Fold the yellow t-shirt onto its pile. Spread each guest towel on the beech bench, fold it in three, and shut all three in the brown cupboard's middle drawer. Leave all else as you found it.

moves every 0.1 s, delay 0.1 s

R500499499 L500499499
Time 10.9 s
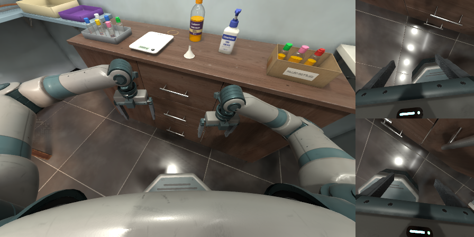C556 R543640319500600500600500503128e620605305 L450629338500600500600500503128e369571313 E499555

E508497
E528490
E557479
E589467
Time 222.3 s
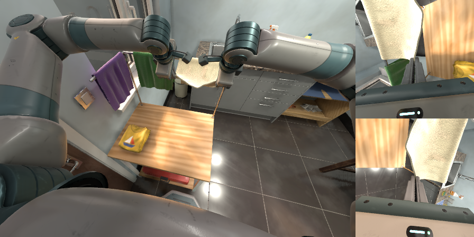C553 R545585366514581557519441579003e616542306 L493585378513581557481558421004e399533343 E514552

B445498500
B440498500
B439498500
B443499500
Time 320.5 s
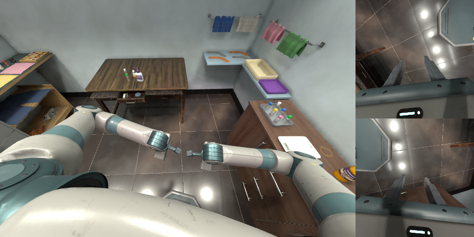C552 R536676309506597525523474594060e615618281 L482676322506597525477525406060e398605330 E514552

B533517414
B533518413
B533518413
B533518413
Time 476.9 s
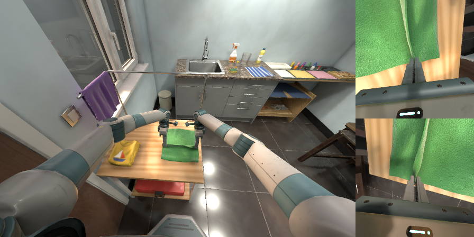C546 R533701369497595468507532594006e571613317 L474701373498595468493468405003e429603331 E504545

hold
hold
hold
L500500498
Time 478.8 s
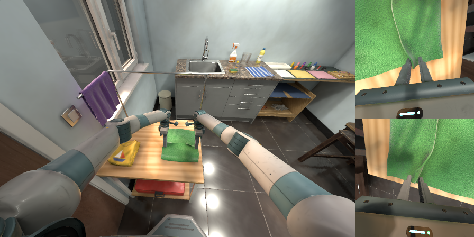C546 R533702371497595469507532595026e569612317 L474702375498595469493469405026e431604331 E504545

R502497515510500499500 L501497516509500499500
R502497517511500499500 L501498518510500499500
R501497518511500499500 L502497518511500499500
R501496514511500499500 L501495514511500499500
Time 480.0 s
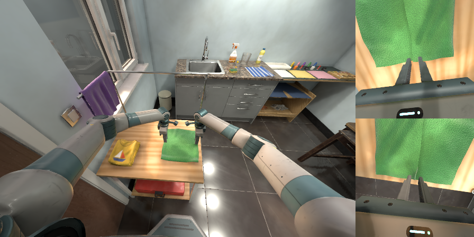C546 R534695378499600496508504600023e584613314 L475695382499600496493495400018e416599331 E504545

R499490487505500499495 L499489488505500499500
R499491487505500499500 L499491487505500499500
R500493488504500500500 L499493487
R500495490503500500500 L500495489503500500500
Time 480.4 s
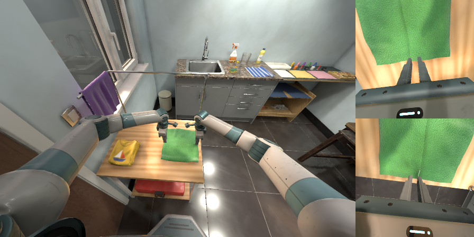C546 R534692375500600501508499600016e590614311 L474692379500600501493501400018e410598330 E504545

R500497492 L500496492
R500498494 L500497495
hold
hold
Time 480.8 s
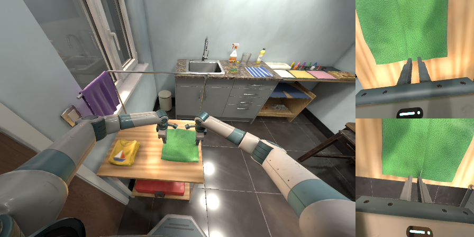C545 R534691373500600503508497600016e593615309 L474691377500600503493503400018e407597329 E504545

hold
hold
hold
hold
R500499500
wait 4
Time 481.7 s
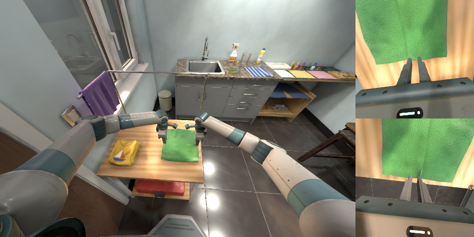C546 R534691372500600503508497600016e593615309 L474691377500600503493503400018e407597329 E504545

R499499494501500500500 L500499493501500500497
R499499487501500500497 L499500487
R498501479502500500500 L498501479502500500500
R497501473503500500500 L497502473503500500500e485502493
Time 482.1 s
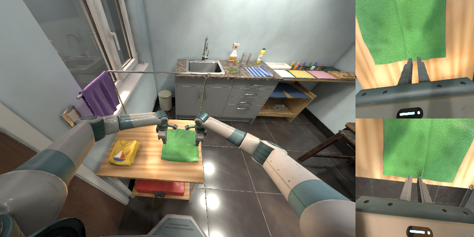C546 R533692370500600504508496600016e594616308 L474692374500600504493504400015e405598328 E504545

R497504470503500500500 L497504469503500500500
R497506468503500500500 L497506468504500499496
R497509470503499500500 L498509470503500499500
R497511474504499500497 L498511474504500499500
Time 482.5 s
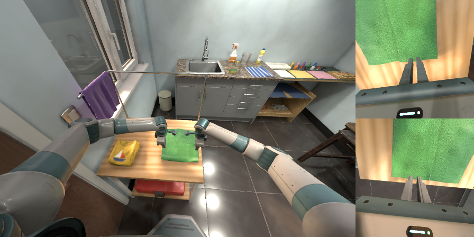C545 R532693362500600508508492599013e598619304 L473693366501600508493508401011e401599326 E504545

R497513479504500500500 L499513479504500500500
R498514483504500500500 L499514483504500500500
R499515488503500500500 L499515488503500500500
R499515492503500500500 L500515492503500500503
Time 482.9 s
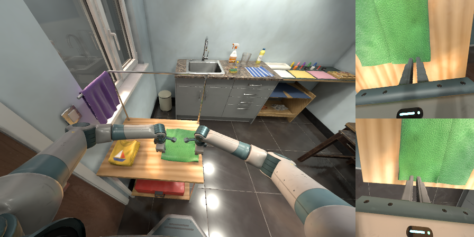C545 R532697356500599512507488599010e600623299 L473697360501599512493512401011e397602323 E504545

R500517496 L500517496
R500517499502500500503 L500517499502500500495
R500515501 L500514501
R500511501501500500496 L500511501
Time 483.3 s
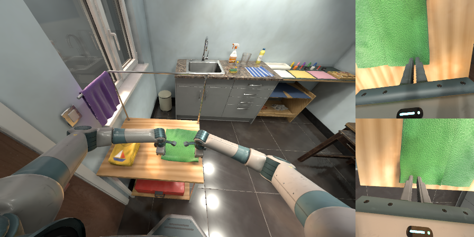C545 R531703355501599514507486599013e600626296 L473703359501599514493514401007e398606321 E504545

R500507501 L500507500500500500500
hold
hold
R500499499500500500497
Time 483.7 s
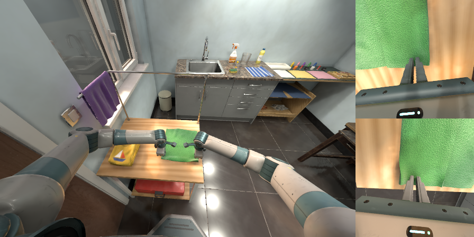C545 R531705355501599515507485599009e599626296 L473705359501599514493514401007e398607321 E504545

hold
R500499499500500500508
hold
hold
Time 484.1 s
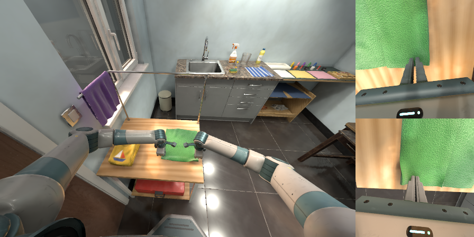C545 R531705355501599515507485599008e599626296 L473705359501599514493514401008e399607321 E504545

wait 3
R500500499 L500500500
R501501499499500499500 L500501500
R501502499
hold
R500500499
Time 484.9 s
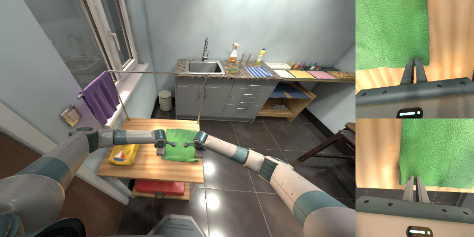C545 R531706355501599514507486599008e599626297 L473706359501599514493514401008e399607321 E504545

hold
L500501499
hold
R500500498 L500501498
R500501496 L500500496
R500501492 L499501492
R500500488 L499501488
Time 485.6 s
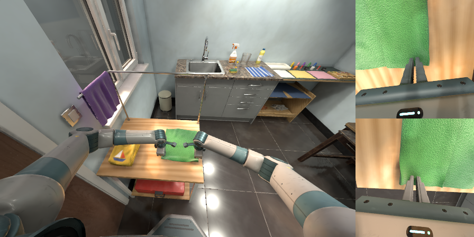C545 R531706355501599514507486599008e599627296 L473706359501599514493514401007e398607321 E504545

R500501485 L499502484
R499501482 L499502482
R499502481 L498502480499500500500
R499502479 L498503479
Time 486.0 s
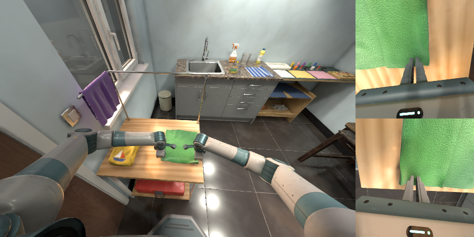C545 R531706351502599514507486599008e600627295 L473706356501599515493515401007e397608320 E504545

R499503479 L498503478
R499503479500499500500 L498503478
R499503479 L498503477
R499503478 L498504478
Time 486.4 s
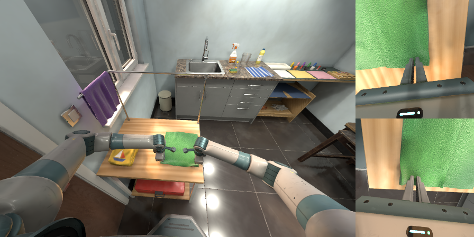C545 R531706345501599514507486599008e602629291 L472706349501599514493514401007e395609317 E504545

R499503478 L498504478
R499503478 L498504477
R499503478 L498504477
R499504478 L498504477
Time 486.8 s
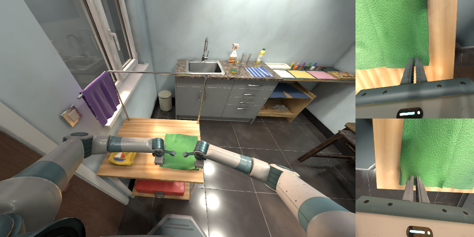C545 R530706340501599515507485599008e604630289 L472706344501599514493514401007e393610316 E504545

R499504478 L498504477
R499504477 L498504476
R499503477 L497505477
R499504477 L497505477
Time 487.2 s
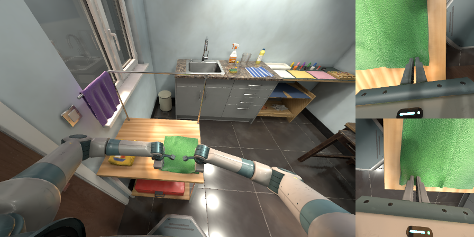C545 R530706334501599515507485599008e605631287 L472706338501599514493514401007e392611314 E504545

R499504477 L497504476
R499504477 L498504476
R499504477 L498505476
R499504477 L498505476
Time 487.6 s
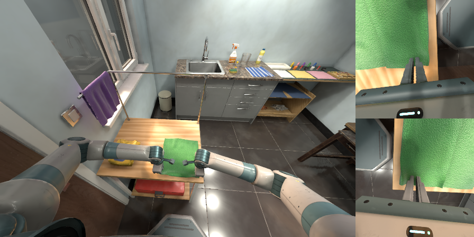C545 R530706327501599515507485599008e606633283 L471706332501599514493514401007e390613312 E504545

R499504478 L498504476
R499504477 L498504476
R499504478 L498504478
R499504480 L497504480
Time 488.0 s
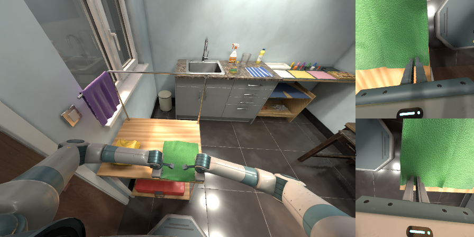C545 R529706322501599515507485599008e607634281 L471706326501599514493514401007e389615310 E504545

R499504483 L497504483
R500503486 L498504485
R500503489
L499504492
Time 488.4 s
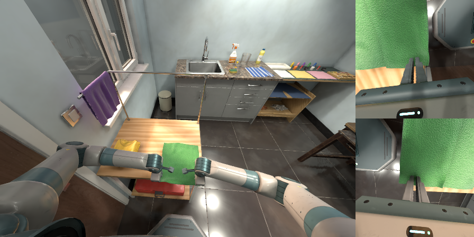C545 R529706317501599515507485599008e608635279 L470706321501599514493514401007e388616308 E504545

hold
hold
hold
R500500497501500500500 L499500496501500500503
R500495496502501500506 L498497494502500500507
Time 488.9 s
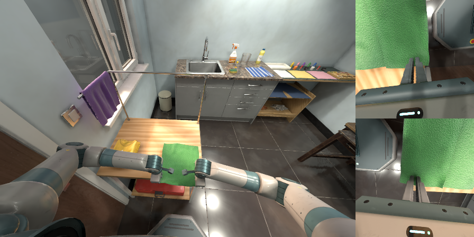C545 R529706316501599514507486599008e608635279 L470706320501599514493514401007e388616308 E504545

R500490494504501500500 L498492493504500500500
R500486493506501500508 L498487491507501500508
R500484492510500499500 L499484490511501500500
R499484490514500499507 L499484488514501499507
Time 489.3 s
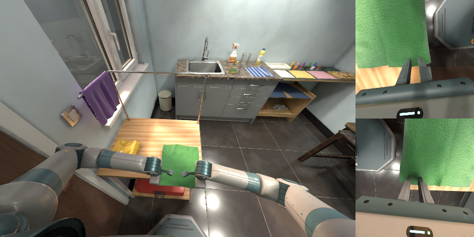C545 R529704314501598518507482598022e609636277 L470704319501598518493518402021e387616307 E504545

R499485488517500499500 L499485487517500499500
R499486485518500499508 L499486486518500499508
R499487485518500499500 L499488485518500499500
R499489484518500499506 L500489485518500498506
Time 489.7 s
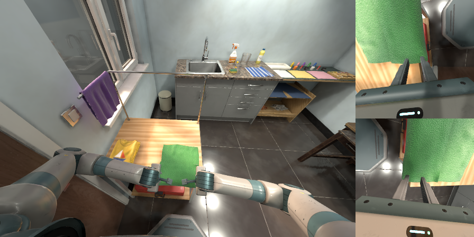C545 R529699311502594533507467594037e610637272 L469700315502594533492534406036e385620303 E504545

R499492486518500498500 L500492486518500498500
R499495486518500498506 L500494487519499498506e504519481
R499498487519500499500 L499497487519500499500
R499500488519500499506 L499501487519500499506
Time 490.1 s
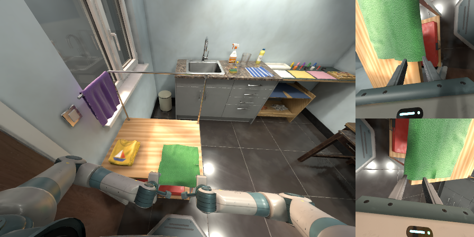C545 R528697307504586551506449586048e610641266 L469697311504586551493551414048e385626296 E504545

R499504488519500499500 L499504488518500499500
R499506489518500499504e495510480 L500507489518500499504
R499509490517500499500e495509482 L499509491517500499500
R499509492515500499500 L500509491515500499500
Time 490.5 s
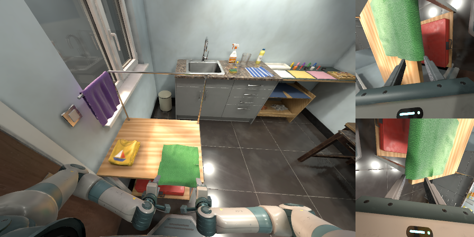C545 R528698304505574567506433574058e609644258 L469698308505574567494567426058e387632290 E504545

R499508493511500499500 L500508493512500499500
R499506495508500499500 L501506494509500499500
R499504496 L500504496
R500502498503500500503 L500501498502500499503
